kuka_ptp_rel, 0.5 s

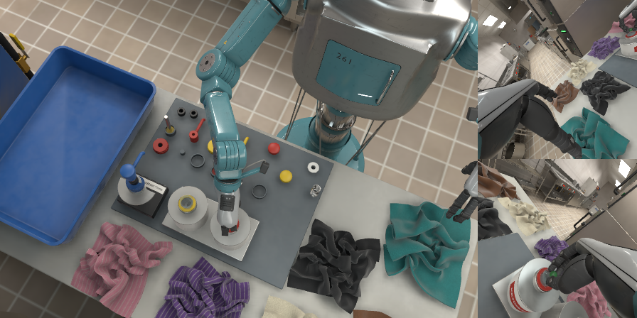R joints 61 22 -48 76 41 -72 20, 619 -143 1058, 0 0 -100, 95 30 0, 9, tips 16 33 124, 24 56 125, 6 58 125. L joints 85 80 -54 134 79 -89 52, 381 318 1244, 0 0 -100, -100 0 0, 96, tips 15 12 123, 21 -106 124, 4 -106 125. Torso joints 423. Base. Camera 868 -6 2198, -34 -16 -93, -43 90 0

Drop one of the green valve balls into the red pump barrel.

R: GRIP(14.9)
R: SET_thumb({thumb_x -1.2, thumb_y -8.2, thumb_z 1.7})
R: SET_index({index_x 0.9, index_y 6.6, index_z 1.5})
R: SET_middle({middle_x 0.1, middle_y 5.5, middle_z 1.4})
